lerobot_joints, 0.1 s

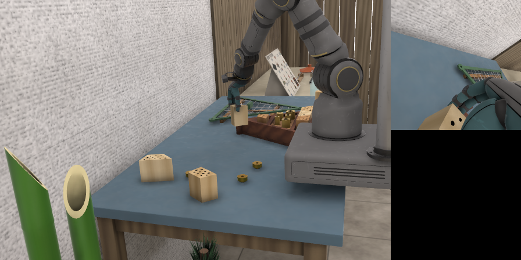R joints -31 24 -64 126 18 11 15, 410 -228 138, -1 1 -100, 57 -82 -2, 34, tips 13 15 105, 20 61 106, 5 62 105. Torso joints 584. Base. Camera 19 1157 491, 35 -89 -28, -93 -35 -8
{"j1.pos": -31.5, "j2.pos": 23.8, "j3.pos": -64.3, "j4.pos": 126.2, "j5.pos": 17.6, "j6.pos": 11.3, "j7.pos": 14.6, "grip.pos": 42, "thumb_x.pos": 13.0, "thumb_y.pos": 15.4, "thumb_z.pos": 104.6, "index_x.pos": 20.3, "index_y.pos": 61.5, "index_z.pos": 105.6, "middle_x.pos": 5.4, "middle_y.pos": 61.5, "middle_z.pos": 105.2, "t1.pos": 583.8, "forward.pos": 0.0, "left.pos": 0.0, "turn_left.pos": 0.0}

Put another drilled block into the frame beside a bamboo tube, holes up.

{"j1.pos": -2.6, "j2.pos": 13.5, "j3.pos": -41.2, "j4.pos": 126.0, "j5.pos": 20.9, "j6.pos": 7.6, "j7.pos": -9.8, "grip.pos": 23, "thumb_x.pos": 14.7, "thumb_y.pos": 37.5, "thumb_z.pos": 99.2, "index_x.pos": 19.1, "index_y.pos": 50.7, "index_z.pos": 103.3, "middle_x.pos": 5.0, "middle_y.pos": 50.7, "middle_z.pos": 102.0, "t1.pos": 583.5, "forward.pos": 0.0, "left.pos": 0.1, "turn_left.pos": 0.0}
